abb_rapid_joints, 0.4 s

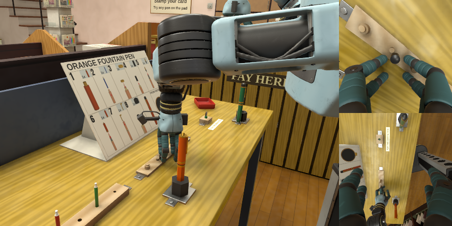R joints 45 109 -7 141 -51 102 62, 250 -299 330, 0 0 -100, -97 26 0, 112, tips 19 -66 131, 19 66 131, -19 66 131, -19 -66 131. L joints 83 4 -109 84 -95 70 13, 410 -54 23, 0 0 -100, 35 -94 0, 27, tips 18 22 131, 19 -22 131, -19 -21 131, -19 22 131. Torso joints 783. Base. Camera 305 626 397, 15 -93 -34, -98 -17 4
T_ROB_R: MoveAbsJ [44.7,109.0,-7.3,141.5,-50.6,101.6,61.8], vmax, fine, tool0;
T_ROB_R: g_MoveTo 111.7;
T_ROB_R: Set_thumb [18.6,-65.9,131.1];
T_ROB_R: Set_index [18.6,65.7,131.2];
T_ROB_R: Set_middle [-18.6,65.7,131.2];
T_ROB_R: Set_ring [-18.6,-65.7,131.2];
T_ROB_L: MoveAbsJ [83.2,3.7,-109.0,84.0,-95.2,69.7,12.8], vmax, fine, tool0;
T_ROB_L: g_MoveTo 27.5;
T_ROB_L: Set_thumb [18.5,21.7,131.3];
T_ROB_L: Set_index [18.6,-22.0,131.0];
T_ROB_L: Set_middle [-18.6,-21.4,130.8];
T_ROB_L: Set_ring [-18.6,21.6,131.3];
Set_torso [783.2];
Set_base [0.0,0.0,0.0];

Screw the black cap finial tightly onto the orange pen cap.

T_ROB_R: MoveAbsJ [44.5,108.9,-7.1,141.5,-50.6,101.6,61.8], vmax, fine, tool0;
T_ROB_R: Set_thumb [18.6,-65.8,131.2];
T_ROB_L: MoveAbsJ [83.1,3.7,-109.0,83.9,-95.1,69.7,12.7], vmax, fine, tool0;
T_ROB_L: g_MoveTo 0.9;
T_ROB_L: Set_thumb [18.4,12.2,131.3];
T_ROB_L: Set_index [18.6,-13.6,131.0];
T_ROB_L: Set_middle [-18.6,-14.6,130.8];
T_ROB_L: Set_ring [-18.6,13.2,131.3];
Set_base [-0.1,0.1,0.0];
